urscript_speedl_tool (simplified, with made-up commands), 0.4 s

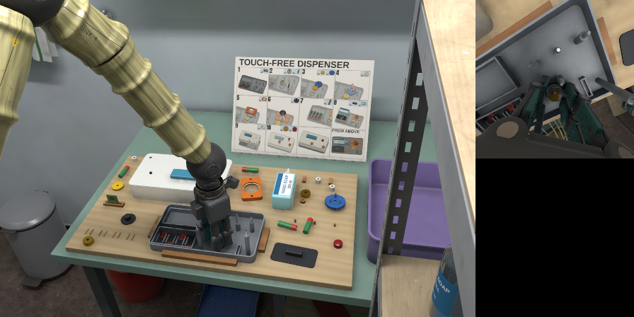R -114 816 789, 0 100 0, 52 0 -85, 31. Base. Camera 866, -5 59 80, 100 8 0

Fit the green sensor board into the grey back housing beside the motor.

speedl(in_tool([-0.001, -0.001, -0.077, 0.00, 0.00, 0.00]), a=5)
rq_move(185)
set_base([0.000, 0.000, 0.000])
